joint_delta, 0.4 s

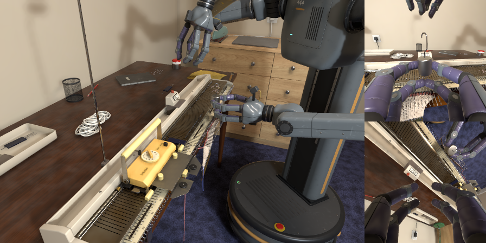R joints 63 51 -56 136 68 -106 -19, 548 -124 1024, 33 1 -94, -4 100 -1, 30, tips 22 -25 176, 22 24 176, -22 24 176, -22 -24 176. L joints 3 61 -46 124 -143 -8 -86, 464 -33 858, 59 -80 -9, -81 -59 0, 24, tips 22 21 174, 22 -23 175, -22 -6 170, -22 6 170. Torso joints 588. Camera 952 724 1278, -36 -80 -48, -91 41 1

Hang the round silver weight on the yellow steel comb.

R504601537468564572334501t500501500i500500500m500500500r500500500 L696646295491321326746485t500470486i500543478m500524486r500475485 T499
